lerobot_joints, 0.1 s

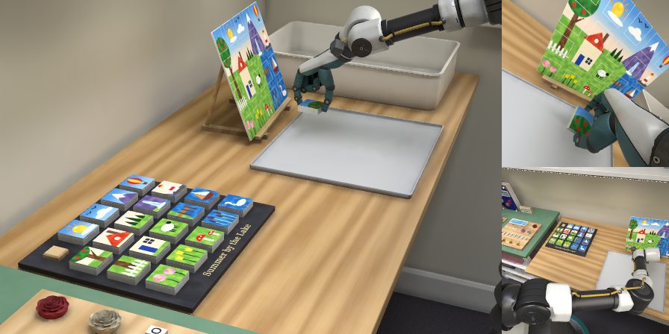R joints -15 70 66 63 -32 23, 325 -744 68, -1 0 -100, 80 -60 -1, 29, tips 15 16 124, 14 77 125, 6 44 65, -10 42 58, -22 41 52. Torso joints 399. Base. Camera 733 918 686, -14 -90 -42, -99 15 3
{"j1.pos": -15.0, "j2.pos": 69.8, "j3.pos": 66.4, "j4.pos": 62.5, "j5.pos": -32.5, "j6.pos": 23.1, "grip.pos": 31, "thumb_x.pos": 15.0, "thumb_y.pos": 16.3, "thumb_z.pos": 124.2, "index_x.pos": 14.4, "index_y.pos": 76.9, "index_z.pos": 125.4, "middle_x.pos": 6.2, "middle_y.pos": 44.3, "middle_z.pos": 64.6, "ring_x.pos": -9.6, "ring_y.pos": 41.6, "ring_z.pos": 57.8, "little_x.pos": -21.7, "little_y.pos": 41.1, "little_z.pos": 52.2, "t1.pos": 399.5, "forward.pos": 0.0, "left.pos": 0.0, "turn_left.pos": 0.0}

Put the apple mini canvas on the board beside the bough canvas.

{"j1.pos": -18.1, "j2.pos": 69.0, "j3.pos": 72.8, "j4.pos": 45.2, "j5.pos": -36.5, "j6.pos": 49.6, "grip.pos": 15, "thumb_x.pos": 15.0, "thumb_y.pos": 25.3, "thumb_z.pos": 123.2, "index_x.pos": 15.4, "index_y.pos": 67.9, "index_z.pos": 124.4, "middle_x.pos": 6.2, "middle_y.pos": 44.3, "middle_z.pos": 63.6, "ring_x.pos": -10.2, "ring_y.pos": 42.2, "ring_z.pos": 57.3, "little_x.pos": -21.1, "little_y.pos": 40.3, "little_z.pos": 52.8, "t1.pos": 399.4, "forward.pos": 0.0, "left.pos": -0.2, "turn_left.pos": 0.0}
